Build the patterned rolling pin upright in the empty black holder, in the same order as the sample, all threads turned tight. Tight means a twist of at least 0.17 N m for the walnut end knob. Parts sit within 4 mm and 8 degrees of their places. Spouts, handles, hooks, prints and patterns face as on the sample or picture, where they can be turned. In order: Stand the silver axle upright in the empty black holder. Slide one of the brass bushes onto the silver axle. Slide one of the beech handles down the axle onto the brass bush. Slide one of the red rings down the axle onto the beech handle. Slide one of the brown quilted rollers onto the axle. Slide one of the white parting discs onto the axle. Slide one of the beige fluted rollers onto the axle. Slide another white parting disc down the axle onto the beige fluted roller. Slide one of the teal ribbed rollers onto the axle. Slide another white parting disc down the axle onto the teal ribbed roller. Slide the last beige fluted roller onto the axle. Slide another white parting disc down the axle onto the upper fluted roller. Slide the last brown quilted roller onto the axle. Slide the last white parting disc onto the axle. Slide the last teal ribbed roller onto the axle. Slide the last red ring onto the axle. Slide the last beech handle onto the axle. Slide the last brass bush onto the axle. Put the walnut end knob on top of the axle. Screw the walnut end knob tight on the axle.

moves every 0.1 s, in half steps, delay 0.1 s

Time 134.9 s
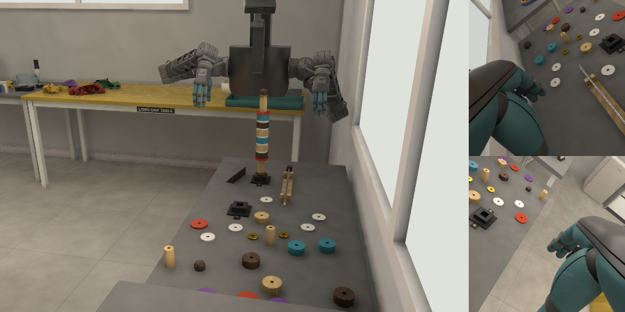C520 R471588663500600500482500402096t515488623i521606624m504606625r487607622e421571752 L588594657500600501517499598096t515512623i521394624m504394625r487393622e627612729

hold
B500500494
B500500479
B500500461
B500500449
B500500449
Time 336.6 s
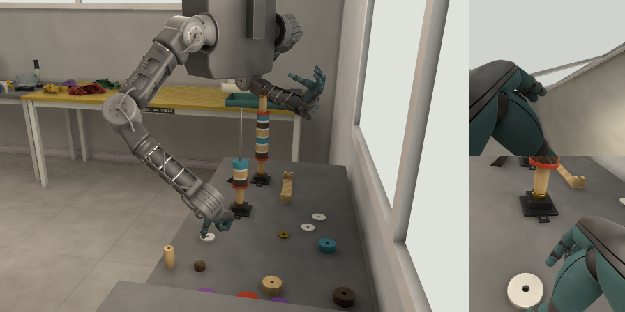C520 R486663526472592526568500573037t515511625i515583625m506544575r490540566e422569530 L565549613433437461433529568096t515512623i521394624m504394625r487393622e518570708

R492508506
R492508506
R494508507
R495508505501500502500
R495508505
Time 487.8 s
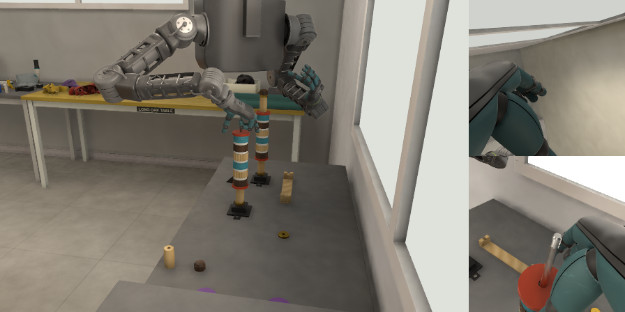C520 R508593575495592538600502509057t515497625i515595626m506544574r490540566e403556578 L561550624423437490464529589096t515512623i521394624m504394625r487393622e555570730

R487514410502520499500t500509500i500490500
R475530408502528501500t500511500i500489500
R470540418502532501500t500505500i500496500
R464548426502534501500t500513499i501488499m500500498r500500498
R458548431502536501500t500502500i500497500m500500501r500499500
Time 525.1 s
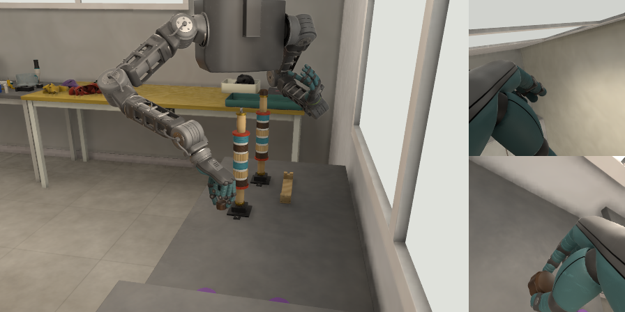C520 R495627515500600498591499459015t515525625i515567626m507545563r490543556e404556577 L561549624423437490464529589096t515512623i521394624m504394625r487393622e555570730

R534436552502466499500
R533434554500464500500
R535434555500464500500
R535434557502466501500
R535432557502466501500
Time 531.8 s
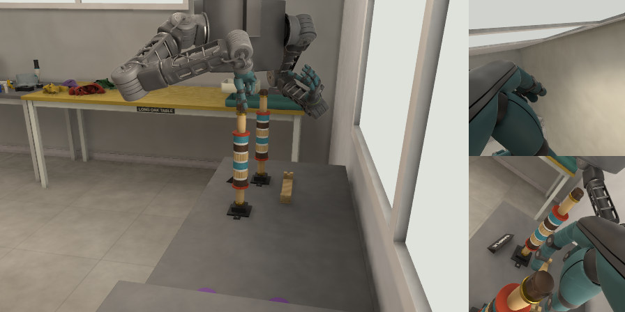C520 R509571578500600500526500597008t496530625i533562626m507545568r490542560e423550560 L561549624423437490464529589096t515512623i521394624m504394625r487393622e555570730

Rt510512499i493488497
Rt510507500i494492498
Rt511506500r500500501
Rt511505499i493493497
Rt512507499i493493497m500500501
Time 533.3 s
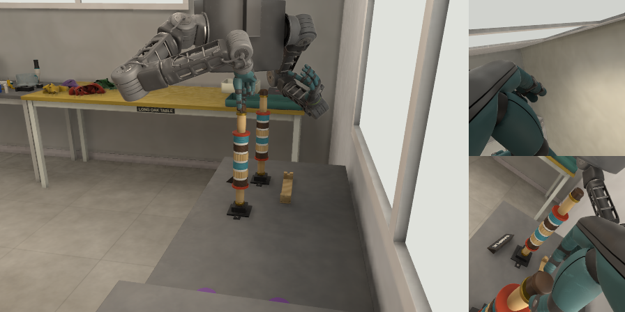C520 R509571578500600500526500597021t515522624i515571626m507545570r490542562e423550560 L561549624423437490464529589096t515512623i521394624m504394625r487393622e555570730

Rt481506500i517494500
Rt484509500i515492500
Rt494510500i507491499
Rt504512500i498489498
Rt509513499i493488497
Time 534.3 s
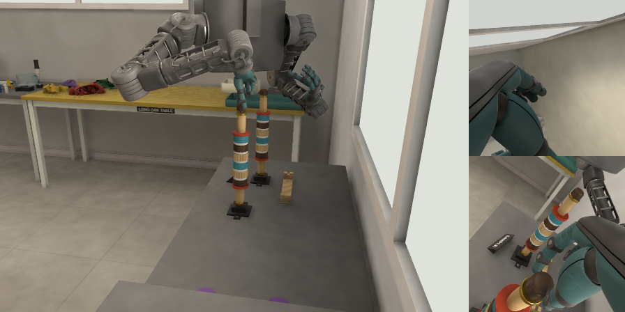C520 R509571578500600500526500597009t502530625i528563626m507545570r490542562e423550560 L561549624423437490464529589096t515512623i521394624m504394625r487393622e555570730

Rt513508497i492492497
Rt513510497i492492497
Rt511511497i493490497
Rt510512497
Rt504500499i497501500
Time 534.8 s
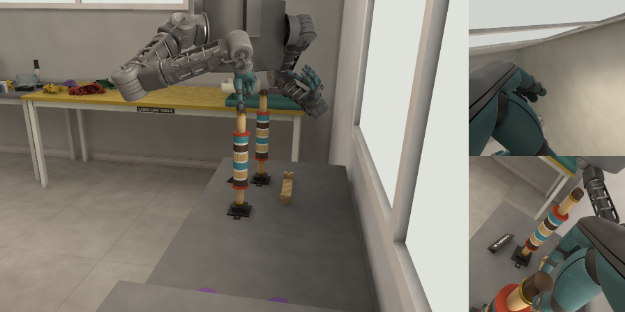C520 R509571578500600500526500597016t515525625i516567626m507545570r490542562e423550560 L561549624423437490464529589096t515512623i521394624m504394625r487393622e555570730

Rt502498499i499504500
Rt500496500i499505500
R500500500t497497500i502503500
Rt489499500i509500500
Rt483505500i516495500
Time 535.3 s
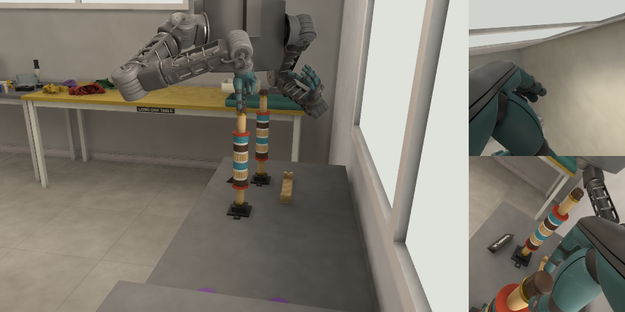C520 R509571578500600500526500597022t513521625i518571626m507545570r490542562e423550560 L561549624423437490464529589096t515512623i521394624m504394625r487393622e555570730

Rt482509500i517492500
Rt490510499i510491499
Rt500511500i501490499
Rt507512500i494489498
Rt509511499i492489497
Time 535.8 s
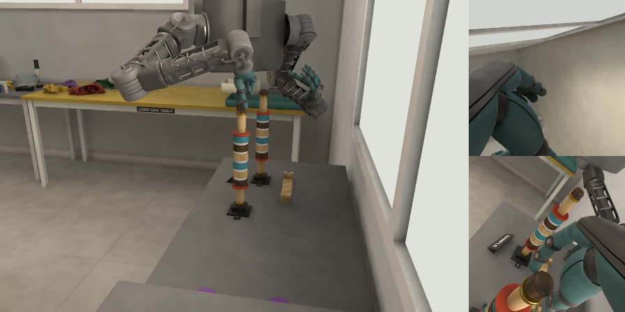C520 R509571578500600500526500597004t498533625i532560626m507545570r490542562e423550560 L561549624423437490464529589096t515512623i521394624m504394625r487393622e555570730

Rt510506500i494492497
Ri494492497
Rt511506499i493493497
Rt512506498i492493497
Rt513507498i492493497
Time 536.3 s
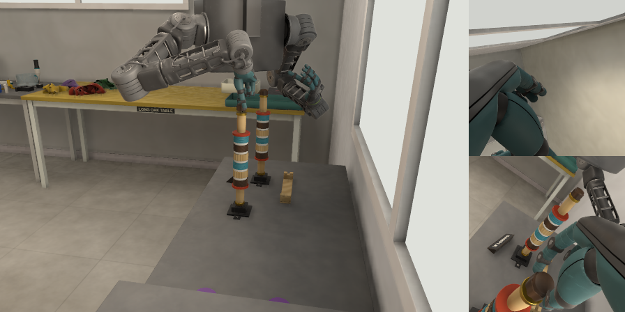C520 R509571578500600500526500597010t503529625i526563626m507545570r490542562e423550560 L561550624423437490464529589096t515512623i521394624m504394625r487393622e555570730

Rt513509497i492492496
Rt512511497i493491497
Rt511512497i495490497
hold
Rt503498500i498502500
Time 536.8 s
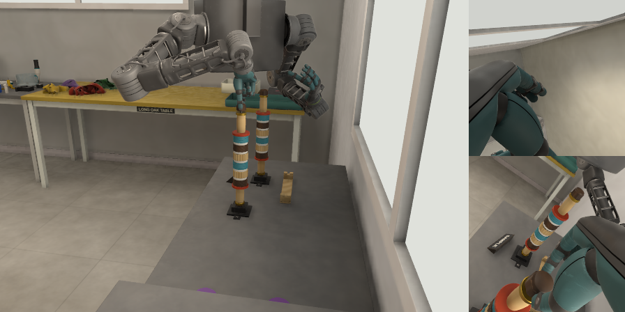C520 R509571578500600500526500597015t515526625i516567626m507545570r490542562e423550560 L561549624423437490464529589096t515512623i521394624m504394625r487393622e555570730

Rt500496499i498505500
Rt498496500i499504500
Rt492498500i506502500
Rt485502500i514497500
Rt482507500i518493500
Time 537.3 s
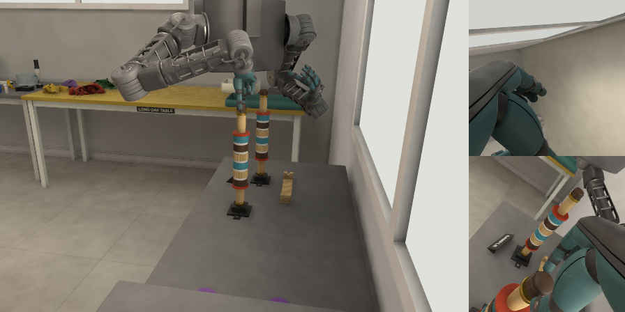C520 R509571578500600500526500597021t509522625i521571626m507545570r490542562e423550560 L561549624423437490464529589096t515512623i521394624m504394625r487393622e555570730

Rt487509499i513491499
Rt496510499i504491499
Rt505512499i496489498
Rt509512500i493488498
Rt510507500i494491498
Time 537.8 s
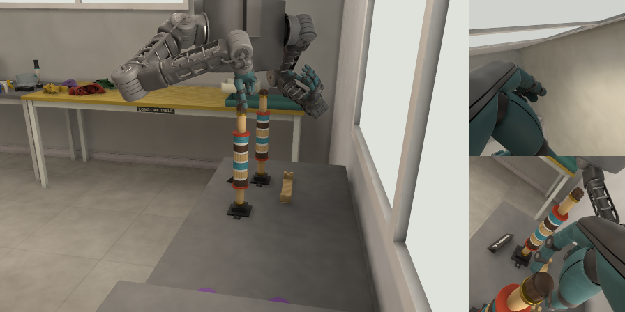C520 R509571578500600500526500597004t499533625i531560625m507545570r490542562e423550560 L561550624423437490464529589096t515512623i521394624m504394625r487393622e555570730

Ri494492498
Rt510506499i493493497
Rt511506499i492493497
Rt512507498i492493496
Rt513508498i492492497
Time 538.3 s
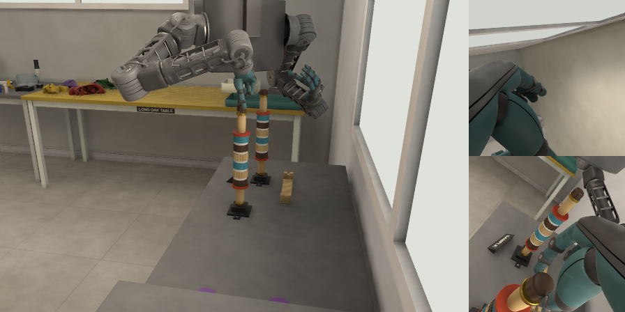C520 R509571578500600500526500597011t504528625i525564626m507545570r490542562e423550560 L561550624423437490464529589096t515512623i521394624m504394625r487393622e555570730

Rt513510497i493491497
Rt512511497i494490497
hold
Rt504500500i497502500
Rt501497499i498505500
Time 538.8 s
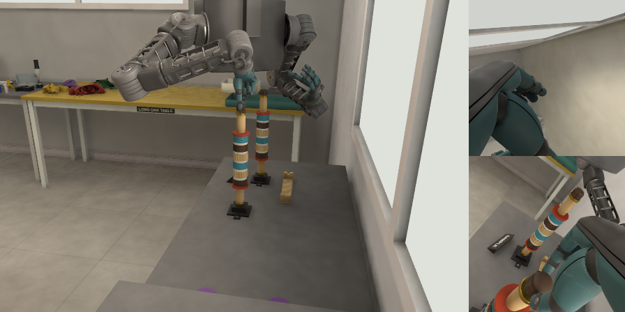C520 R509571578500600500526500597016t516524625i515567626m507545570r490542562e423550560 L561549624423437490464529589096t515512623i521394624m504394625r487393622e555570730

Rt500496500i499505500
Rt495497500i503503500
Rt488501500i511499500
Rt482506500i516494500
Rt483509499i516492499
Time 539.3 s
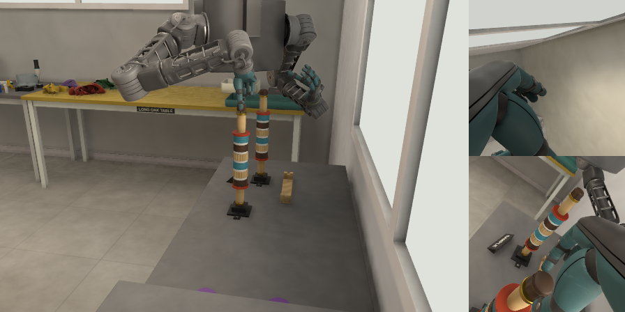C520 R509571578500600500526500597019t505523625i525570626m507545570r490542562e423550560 L561549624423437490464529589096t515512623i521394624m504394625r487393622e555570730

Rt492510499i508491499
Rt502511500i500490499
Rt509512500i494488498
Rt511508500i494491498
Rt510506500i494492498
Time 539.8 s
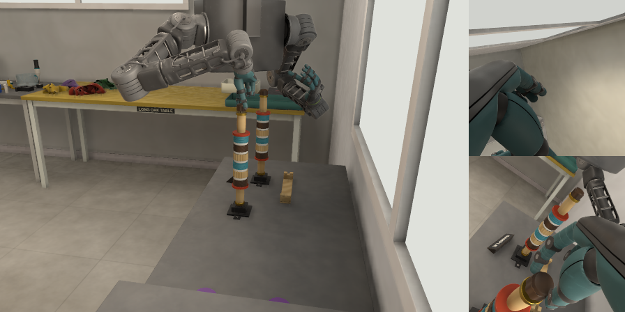C520 R509571578500600500526500597004t499533625i531560626m507545570r490542562e423550560 L561549624423437490464529589096t515512623i521394624m504394625r487393622e555570730

R500502500t510505499i493493497
Rt510506499i492493497
Rt512507498i492493496
Rt512508498i492493497
Rt513509497i493492497
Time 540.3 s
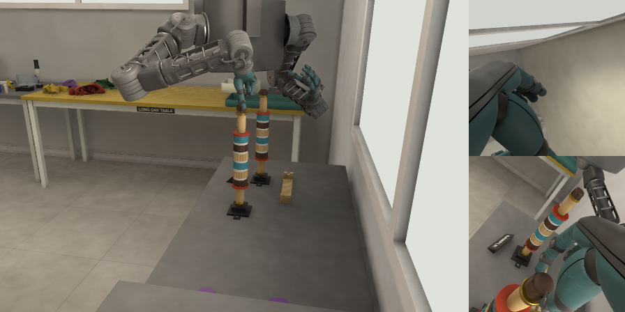C520 R509571578500600500526500597013t506527625i524565626m507545570r490542562e423550560 L561550624423437490464529589096t515512623i521394624m504394625r487393622e555570730

Rt512511497i493491497
Rt510512497
Rt505501499i496501500
Rt503498499i498503500
Rt502496499i499505500
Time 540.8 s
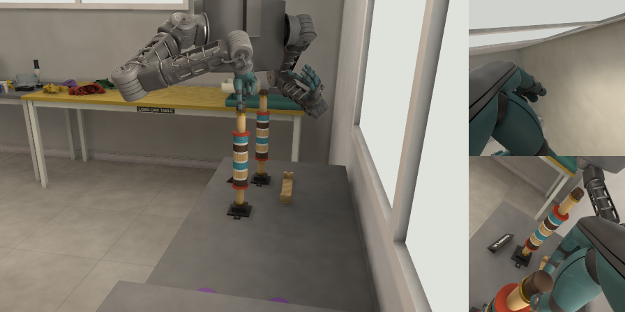C520 R509571578500600500526500597018t516524625i515569626m507545570r490542562e423550560 L561549624423437490464529589096t515512623i521394624m504394625r487393622e555570730

Rt499497500i501504500
Rt491499500i508501500
Rt483504500i514496500
Rt481508500i517492500
Rt487509500i511491500
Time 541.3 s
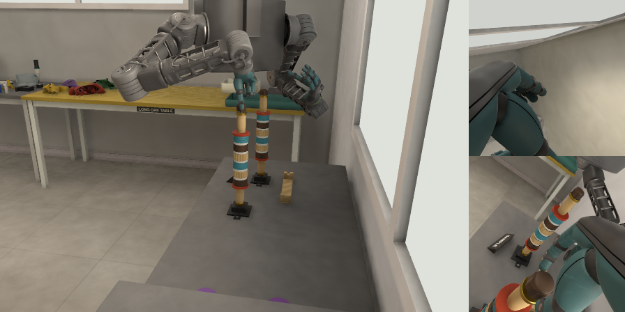C520 R509571578500600500526500597017t501524625i528568626m507545570r490542562e423550560 L561549624423437490464529589096t515512623i521394624m504394625r487393622e555570730

Rt498510500i503491499
Rt506512500i495489498
Rt510512499i493488497
Rt510507500i494492498
Rt510506500
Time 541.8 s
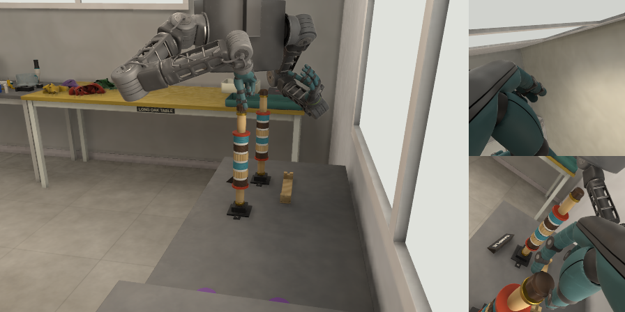C520 R509571578500600500526500597005t499533625i531561626m507545570r490542562e423550560 L561549624423437490464529589096t515512623i521394624m504394625r487393622e555570730

Rt511505499i493493497
Rt512506499i493493497
Rt513507498i492493497
Rt513509498i492492497
Rt512510497i492491497
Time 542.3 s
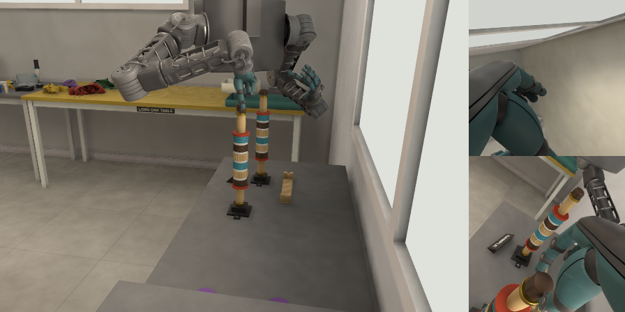C520 R509571578500600500526500597014t508526625i523565626m507545570r490542562e423550560 L561549624423437490464529589096t515512623i521394624m504394625r487393622e555570730

Rt511512497i494490497
hold
Rt503500499i498502500
Rt501497499i498505500
Rt500496499i499505500
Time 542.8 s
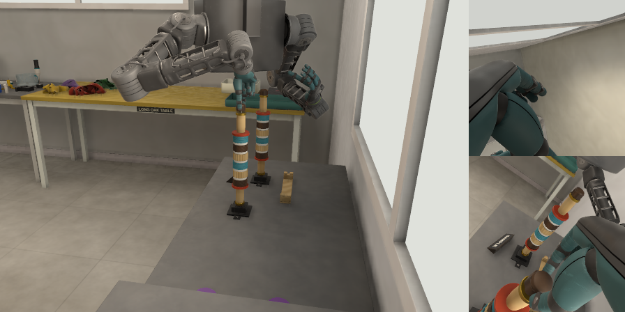C520 R509571578500600500526500597018t517524625i515569626m507545570r490542562e423550560 L561549624423437490464529589096t515512623i521394624m504394625r487393622e555570730

Rt494497500i505503500
Rt486501500i512499500
Rt481507500i517494500
Rt484509500i515491500
Rt494510500i507490499
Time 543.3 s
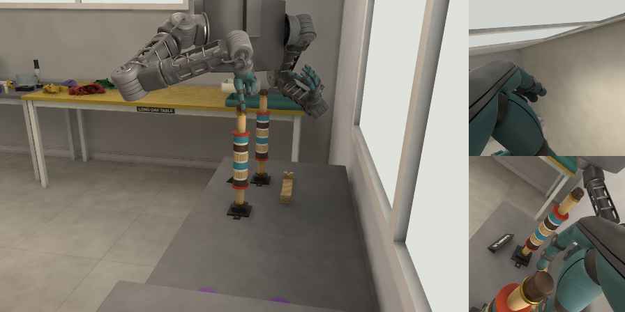C520 R509571578500600500526500597015t498526625i531567626m507545570r490542562e423550560 L561549624423437490464529589096t515512623i521394624m504394625r487393622e555570730

Rt504511500i498489498
Rt509513499i492488497
Rt510508500
Rt510506500i494492498
Rt511506499i494493497
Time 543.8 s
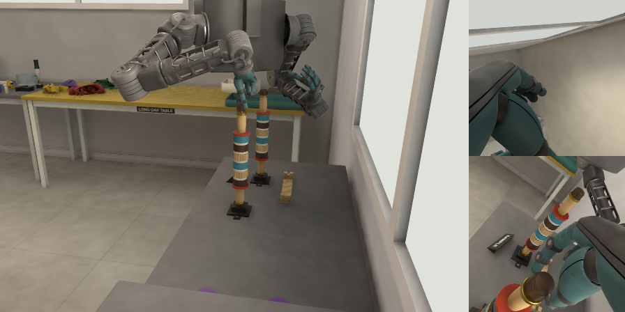C520 R509571578500600500526500597006t500532625i530561626m507545570r490542562e423550560 L561549624423437490464529589096t515512623i521394624m504394625r487393622e555570730

Rt511506499i493493497
Rt512507498i492493497
Rt512508498i491492497
Rt512510497i492491497
Rt511511497i493490497
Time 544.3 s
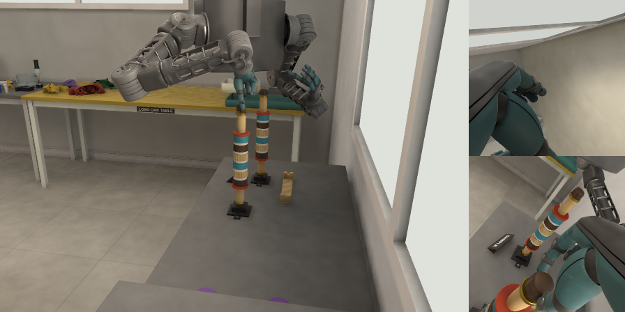C520 R509571578500600500526500597015t509526625i520566626m507545570r490542562e423550560 L561549624423437490464529589096t515512623i521394624m504394625r487393622e555570730

Rt510513496
Rt504501499i497501500
Rt502498499i499504500
Rt500496500i499505500
Rt497497500i502504500
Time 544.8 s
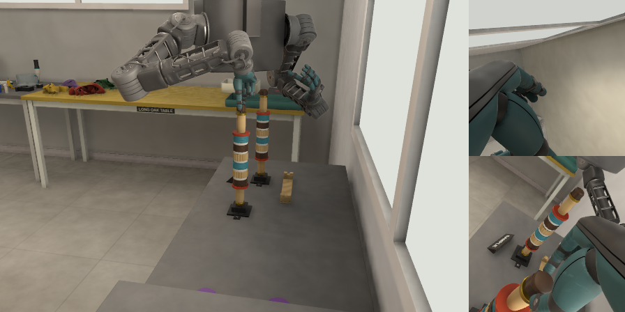C520 R509571578500600500526500597019t516523625i514570626m507545570r490542562e423550560 L561549624423437490464529589096t515512623i521394624m504394625r487393622e555570730

Rt489500500i509501500
Rt483505500i516495500
Rt483509500i517491500
Rt490509499i510491499
Rt500511500i501490499
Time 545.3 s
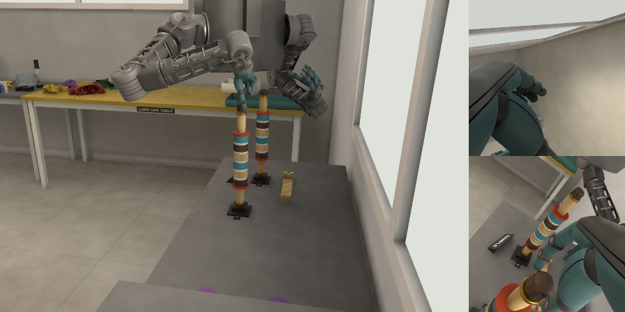C520 R509571578500600500526500597011t497528625i533564626m507545570r490542562e423550560 L561550624423437490464529589096t515512623i521394624m504394625r487393622e555570730

Rt507512499i494489497
Rt509511499i493489497
Rt510506500i494492498
Ri494493498
Rt511505499i493493497
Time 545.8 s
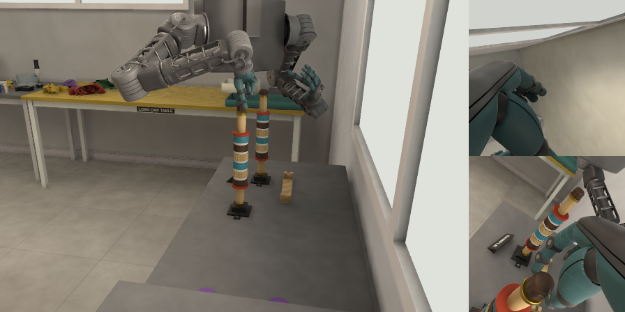C520 R509571578500600500526500597006t500532625i530561626m507545570r490542562e423550560 L561549624423437490464529589096t515512623i521394624m504394625r487393622e555570730

Rt512506498i492493496
Rt513507498i492493497
Rt513509498i492492497
Rt512510497i493491497
Rt511512497i495490497
